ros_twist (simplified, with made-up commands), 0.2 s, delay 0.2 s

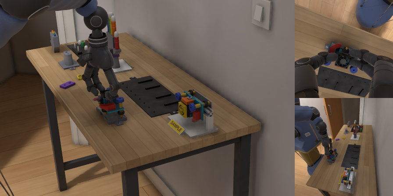R 587 -182 81, 0 -1 -100, -47 88 -1, 31, tips 0 -28 158, 15 23 159, -15 29 160. Base. Camera 449 -1667 759, 17 89 -42, 98 -21 -5

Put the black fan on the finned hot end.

twist: {linear: {x: 0.000, y: -0.002, z: -0.018}, angular: {x: 0.00, y: 0.00, z: 0.00}}
gripper: {position: 0.017}
thumb: {thumb_x: 0.000, thumb_y: 0.000, thumb_z: 0.000}
index: {index_x: 0.000, index_y: 0.000, index_z: 0.000}
middle: {middle_x: 0.000, middle_y: 0.000, middle_z: 0.000}
cmd_vel: {linear: {x: 0.000, y: 0.000}, angular: {z: 0.00}}
